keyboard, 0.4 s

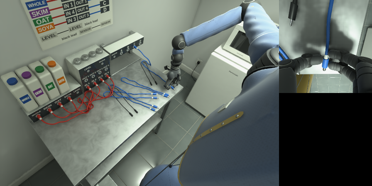R 331 893 807, 8 99 -11, 75 1 66, 11, tips 0 -18 158, 15 15 160, -15 17 160. Base. Camera 898, 8 77 63, 100 -10 0

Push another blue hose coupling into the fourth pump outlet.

> x1 index 0 -6 0
